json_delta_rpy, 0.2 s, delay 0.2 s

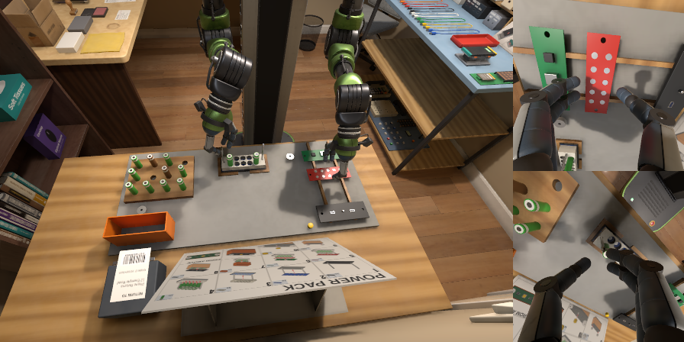R 451 -231 140, -1 0 -100, -72 70 1, 22, tips 0 -20 146, 12 19 147, -12 19 147. L 507 123 63, -2 -1 -100, 100 0 -2, 52, tips 0 35 146, 12 -34 147, -12 -34 147. Base. Camera 900 -199 688, -54 9 -84, 12 99 3

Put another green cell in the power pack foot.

{"right": {"position": {"x": 5.6, "y": -44.5, "z": -8.3}, "rotation": {"roll": 0.1, "pitch": -0.6, "yaw": 2.0}}}
